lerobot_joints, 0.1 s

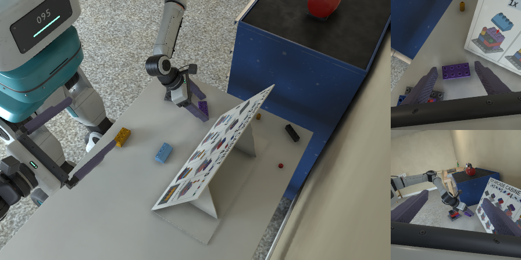R joints 32 49 -2 97 -49 81 -32, 456 -198 1127, 11 99 -7, 92 -13 -37, 128. L joints 85 34 -112 105 -134 82 118, 533 226 786, 47 33 -82, 58 -82 0, 88. Torso joints 321. Base. Camera 893 -520 1824, -26 51 -82, 86 50 4
{"right_j1.pos": 32.2, "right_j2.pos": 48.8, "right_j3.pos": -2.0, "right_j4.pos": 97.0, "right_j5.pos": -48.5, "right_j6.pos": 80.7, "right_j7.pos": -31.9, "right_grip.pos": 100, "left_j1.pos": 85.2, "left_j2.pos": 34.2, "left_j3.pos": -111.6, "left_j4.pos": 104.8, "left_j5.pos": -133.8, "left_j6.pos": 82.0, "left_j7.pos": 117.6, "left_grip.pos": 69, "t1.pos": 320.8, "forward.pos": 0.0, "left.pos": 0.0, "turn_left.pos": 0.0}

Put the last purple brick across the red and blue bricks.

{"right_j1.pos": 32.2, "right_j2.pos": 48.8, "right_j3.pos": -2.0, "right_j4.pos": 97.0, "right_j5.pos": -48.5, "right_j6.pos": 80.7, "right_j7.pos": -31.9, "right_grip.pos": 100, "left_j1.pos": 84.6, "left_j2.pos": 34.0, "left_j3.pos": -111.8, "left_j4.pos": 104.6, "left_j5.pos": -134.5, "left_j6.pos": 81.7, "left_j7.pos": 118.0, "left_grip.pos": 69, "t1.pos": 320.8, "forward.pos": 0.0, "left.pos": 0.0, "turn_left.pos": 0.0}
